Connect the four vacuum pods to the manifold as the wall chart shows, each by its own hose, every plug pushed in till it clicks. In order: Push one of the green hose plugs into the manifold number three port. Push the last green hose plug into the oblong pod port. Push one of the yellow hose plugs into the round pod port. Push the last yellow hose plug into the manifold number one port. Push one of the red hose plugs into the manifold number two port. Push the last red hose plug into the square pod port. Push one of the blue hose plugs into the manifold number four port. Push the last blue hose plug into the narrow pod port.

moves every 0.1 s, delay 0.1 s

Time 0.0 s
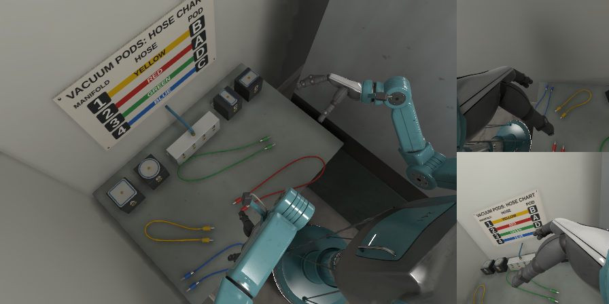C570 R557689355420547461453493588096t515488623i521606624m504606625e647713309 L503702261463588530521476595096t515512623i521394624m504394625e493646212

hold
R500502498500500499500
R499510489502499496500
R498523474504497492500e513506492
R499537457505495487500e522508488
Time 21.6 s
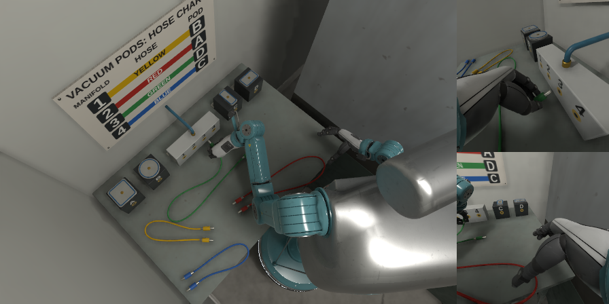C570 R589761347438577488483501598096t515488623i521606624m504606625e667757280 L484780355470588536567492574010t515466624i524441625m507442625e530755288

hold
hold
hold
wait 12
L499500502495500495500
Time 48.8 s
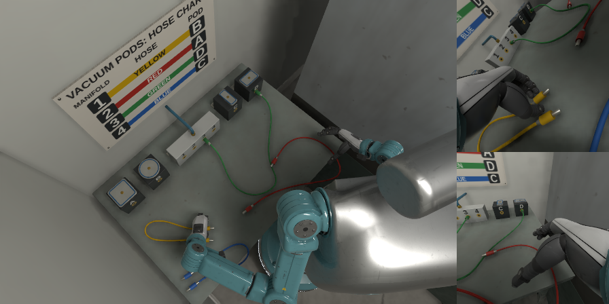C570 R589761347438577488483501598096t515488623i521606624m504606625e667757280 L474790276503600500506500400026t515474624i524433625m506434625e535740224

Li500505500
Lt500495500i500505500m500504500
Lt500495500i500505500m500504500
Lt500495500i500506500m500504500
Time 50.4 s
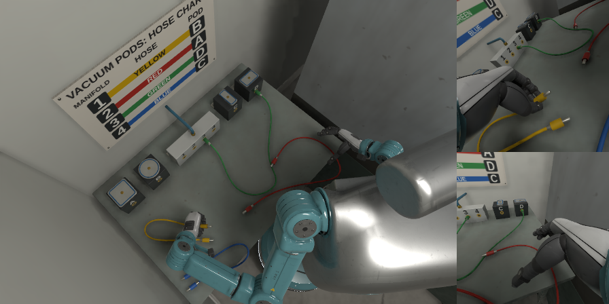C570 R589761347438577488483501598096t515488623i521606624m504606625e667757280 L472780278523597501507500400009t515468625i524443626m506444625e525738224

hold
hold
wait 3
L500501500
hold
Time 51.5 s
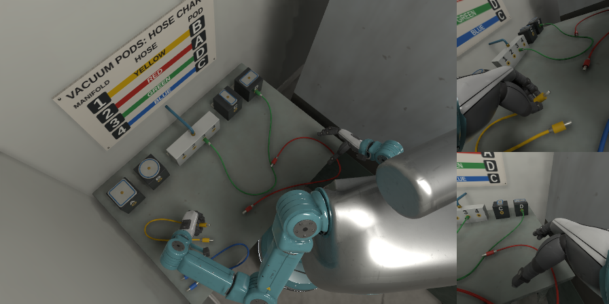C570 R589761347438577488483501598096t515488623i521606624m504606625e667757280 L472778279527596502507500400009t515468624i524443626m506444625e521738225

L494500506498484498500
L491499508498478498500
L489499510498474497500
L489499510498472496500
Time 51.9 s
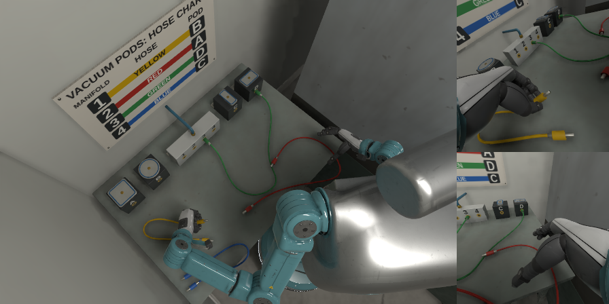C570 R589761347438577488483501598096t515488623i521606624m504606625e667757280 L469778282529595507533497406009t515468624i524443626m506444625e523739226

L489499510498471496500
L489499510498471496500
L489500510499472495500e509512515
L489500510500472495500e509513518
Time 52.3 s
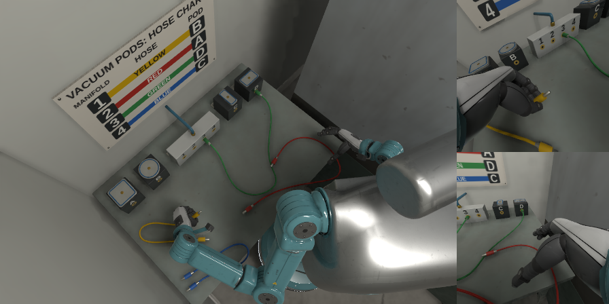C570 R589761347438577488483501598096t515488623i521606624m504606625e667757280 L464777286531594517568491427009t514468624i524443626m506444625e527743229

L489499510500471495500
L490499510500471496500
L490500510499471496500
L490500510499471496500
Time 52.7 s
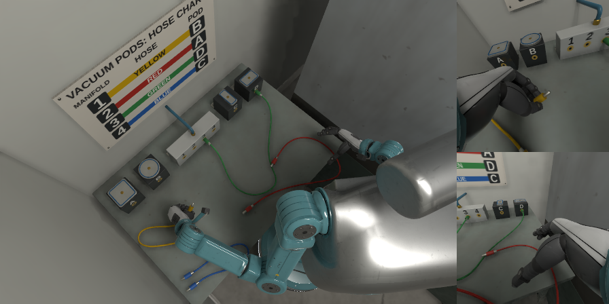C570 R589761347438577488483501598096t515488623i521606624m504606625e667757280 L459777291528592529591485461009t514468624i524444626m506444625e531748237

L490499510499471496500
L490499511499472496500
L491500511498472496500
L491500510499471496500
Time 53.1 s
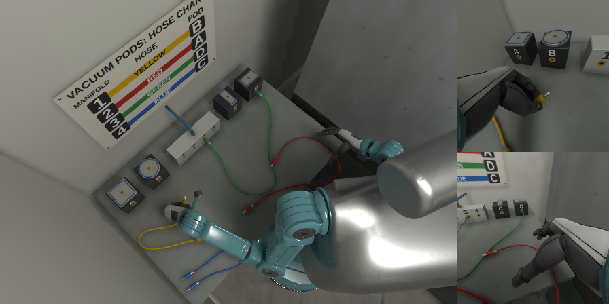C570 R589761347438577488483501598096t515488623i521606624m504606625e667757280 L455777296519591538598478502009t514468624i524444626m506444625e532753248

L491499511499471496500
L491499511500472496500
L490500511500472496500
L490501511500473496500
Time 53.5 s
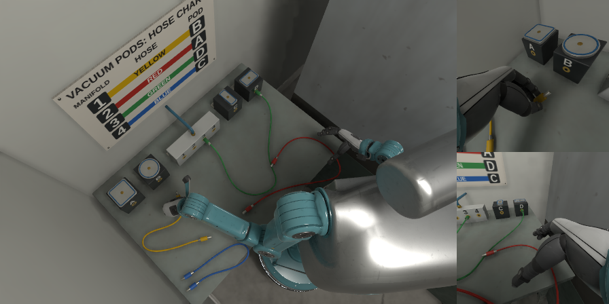C570 R589761347438577488483501598096t515488623i521606624m504606625e667757280 L450777300507590543587473542009t514468624i524444626m506444625e531756262

L489502512500478497500
L487505513499483497500
L485508514498490497500
L485510515498496498500
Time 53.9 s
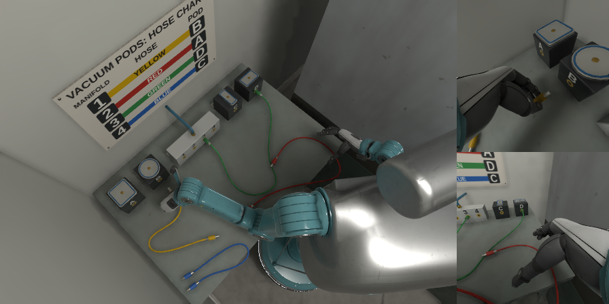C570 R589761347438577488483501598096t515488623i521606624m504606625e667757280 L445778306499590544569469566009t514468624i524444626m506444626e527756275

L488509512498499499500
L492506508499500499500
hold
L499500501
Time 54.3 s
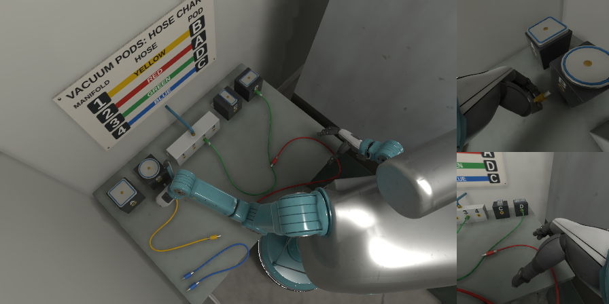C570 R589761347438577488483501598096t515488623i521606624m504606625e667757280 L441782310500591542567469567009t514468624i524444626m506444626e522755280

hold
L500500500
hold
L499500501497500497500
L497500503493499493500
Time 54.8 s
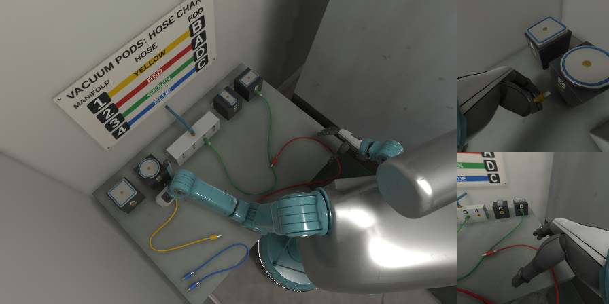C570 R589761347438577488483501598096t515488623i521606624m504606625e667757280 L441782310500591541567469568009t514468624i524444626m506444626e522755280

L496500505489499489500
L495500506486499485500
L494499507485499484500
L493499507486499485500
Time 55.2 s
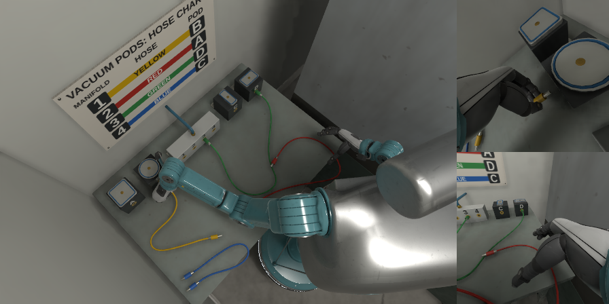C570 R589761347438577488483501598096t515488623i521606624m504606625e667757280 L439782312516595526560470574009t514468624i524444626m506444626e512751286

L493499507490499489500
L493499506
L494499506499500499500
L494499506
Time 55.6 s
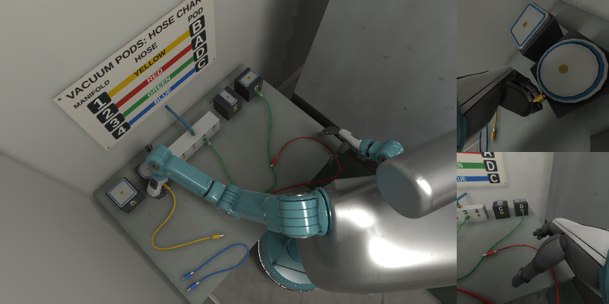C570 R589761347438577488483501598096t515488623i521606624m504606625e667757280 L437782314529595514556471578009t514468624i524444626m506444626e501744293

L494500505
L496501504
L497500504
hold
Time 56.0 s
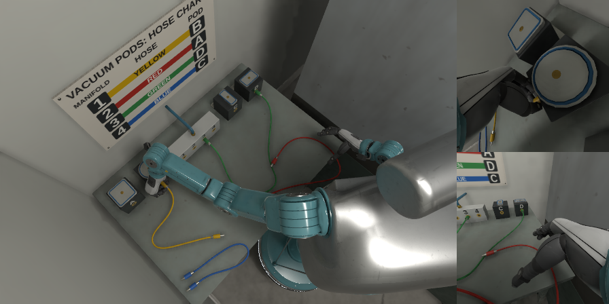C570 R589761347438577488483501598096t515488623i521606624m504606625e667757280 L435782316529595514556471578009t513468624i524444626m506444626e499742294

hold
hold
L498498503500498500500t504477493i498512496m499511495
L498497504499496500500t506467486i496517493m499516491
L496497506499495500500t506466485i496518493m499517491
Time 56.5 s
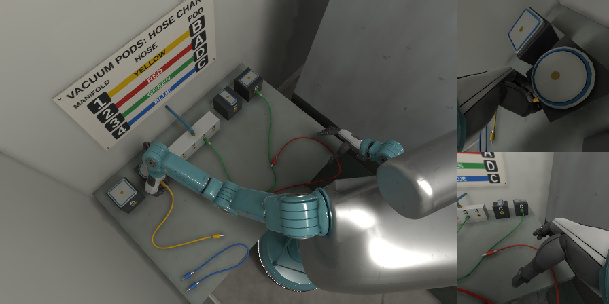C570 R589761347438577488483501598096t515488623i521606624m504606625e667757280 L435781316529595514554472579009t513467624i524444626m506444626e499741295

L496498506499496500500i496519492
L495498507t506466485
L493498509t506466484
L492498511501500501500
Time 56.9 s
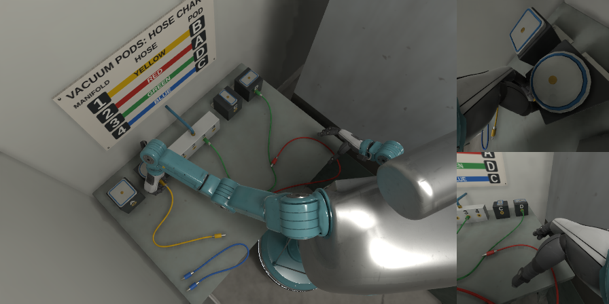C570 R589761347438577488483501598096t515488623i521606624m504606625e667757280 L434781317529595513550473582008t513466624i523444626m509444626e497739297

L493498511
L494498511
L493498512
L493498512
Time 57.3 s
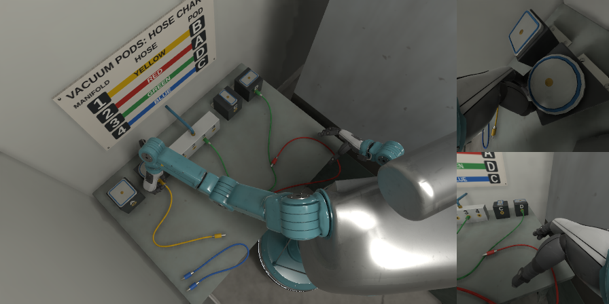C570 R589761346438577488483501598096t515488623i521606624m504606625e667757280 L433781318530595513549474583008t512465624i523443626m509443626e495737299

L493498512
L493498511
L492498511
hold
L492498511
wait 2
L496499506
L499500501
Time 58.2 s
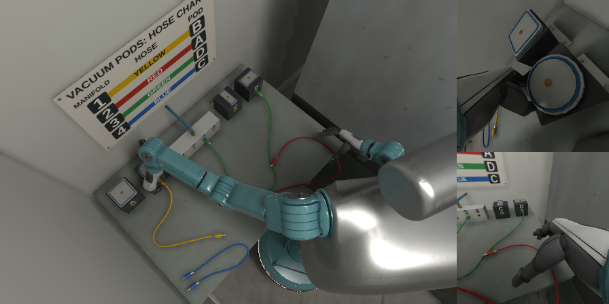C570 R590761347437577488483501598096t515488623i521606624m504606625e667757280 L433781318530595512549474583008t512465624i523443626m508442626e495737299

L501500499
L501501499t505474490i498516494m497514493
Lt501491497i499505498m498505498
Lt499500500i499499500m500499500
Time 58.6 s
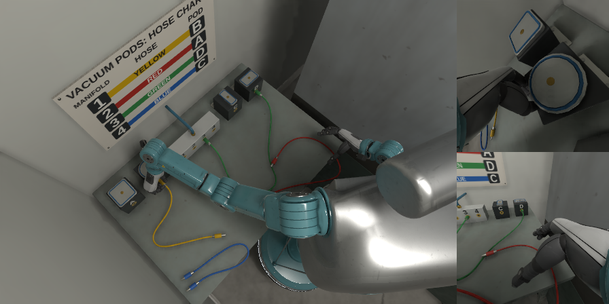C570 R589761347438577488483501599096t515488623i521606624m504606625e667757280 L434781318528595514550473582008t513466624i523443626m509443626e497739297

L500501501t499501500i499498500m500498500
L500500500t499501500i499498500m501498500
L500498500t500501499i499498500m500497500
L500494499t500504499i500493499m500493499
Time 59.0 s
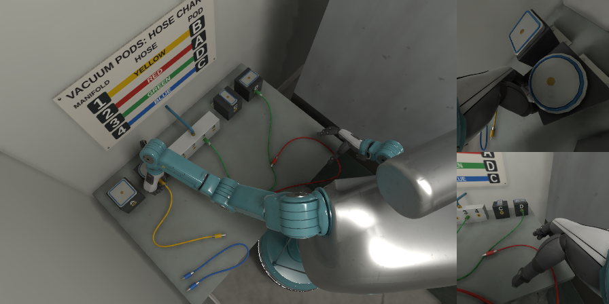C570 R589761347438577488483501599096t515488623i521606624m504606625e667757280 L434781318528595514550473582012t513468625i523441627m508441626e497739297

L501488498502500502500t501507500i500492499m499490499
L503484497504500505500t502505500i501494499m499494499
L507484494509500510500t502502501m498498500
L510484491515500515500
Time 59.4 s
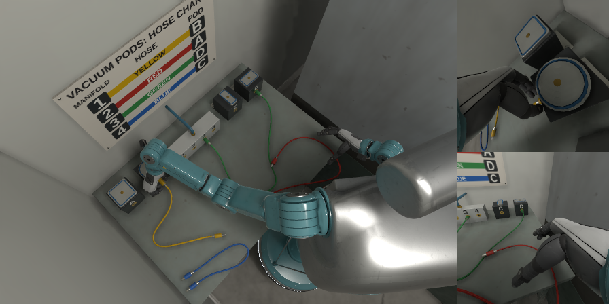C570 R589761347438577488483501598096t515488623i521606624m504606625e667757280 L434776317525595517551472581026t513474624i523433625m508432625e498741296

L512485489518500519500t501499500i501500500
L511487489518500519500
L508490491515500515500
L505494494510500509500
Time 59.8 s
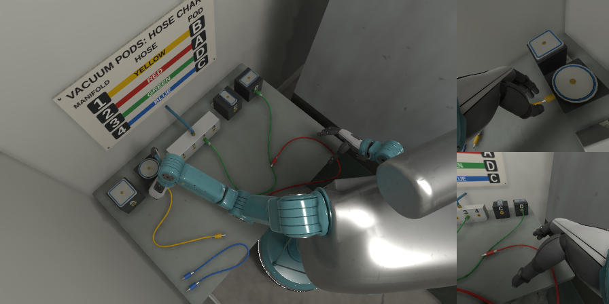C570 R589761347438577488483501598096t515488623i521606624m504606625e667757280 L437771314504593537558468575026t515473624i524433625m506433625e513751289

L503497497505500504500
hold
hold
hold
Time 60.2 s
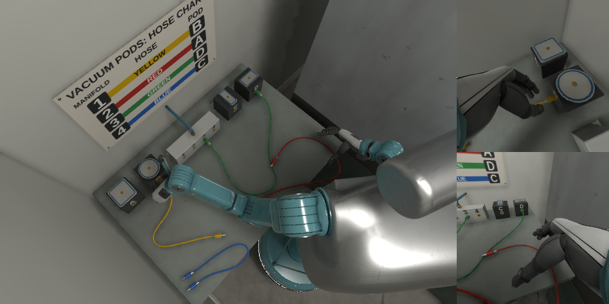C570 R589761347438577488483501598096t515488623i521606624m504606625e667757280 L439768312493587549562466570025t515473624i524433625m506433625e519753286

L502501499499504500500e499502492
L505501496498509500500
L509500491496517500500
L512499487495524500500
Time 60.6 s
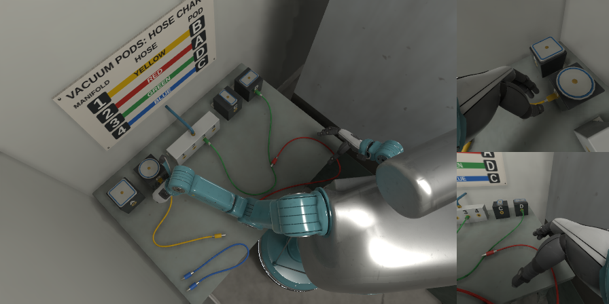C570 R589761347438577488483501598096t515488623i521606624m504606625e667757280 L440768312496588547566467567025t515473624i524433625m506433625e519754284

L515500485494529501500
L516500484493531501500
L517500484493531502500
L517499485494531502500e504498461
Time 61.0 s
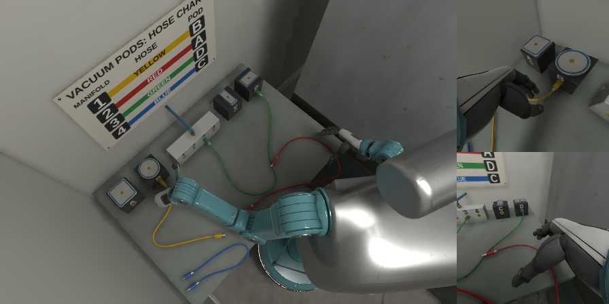C570 R589761347438577488483501598096t515488623i521606624m504606625e667757280 L447768305512592537588472539025t515473624i524433625m506433625e520755271

L517500485495531503500e501492449
L517500484495531504500e498484437
L518500484496531504500e498477434
L519500485496531504500e503477446
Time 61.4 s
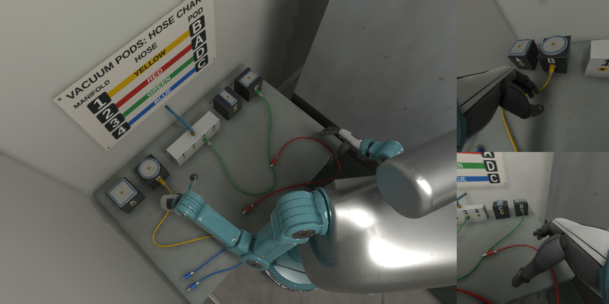C570 R589761347438577488483501598096t515488623i521606624m504606625e667757280 L453768299521595523598478503025t515473624i524433625m506433625e520752250

L519500485497531505500
L519500484498531506500
L519500484499531506500
L519500484499531506500
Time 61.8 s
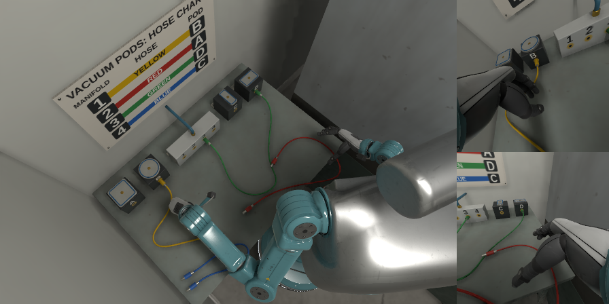C570 R589761347438577488483501598096t515488623i521606624m504606625e667757280 L462768291519598506588485455025t515473624i524433625m506433625e524743231

L519501484499531506500
L519501483500531507500
L519500483501531507500
L519500483502530506500e516482481
